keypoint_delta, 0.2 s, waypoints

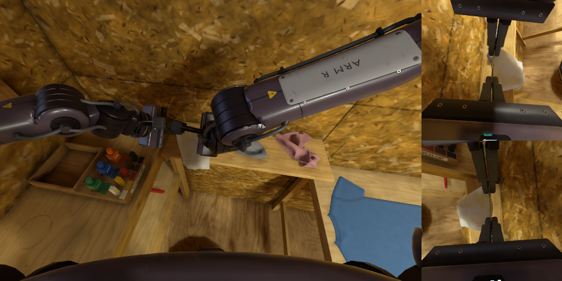R -29 403 344, -27 72 64, 13 -63 77, 2. L -103 397 353, 56 69 46, -14 62 -77, 2. Base. Head 0 52. Camera 1635, 0 79 62, 100 0 0

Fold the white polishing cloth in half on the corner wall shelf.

R500521497502497504501503497 L500520498500497504499503497 B500500500 E500500
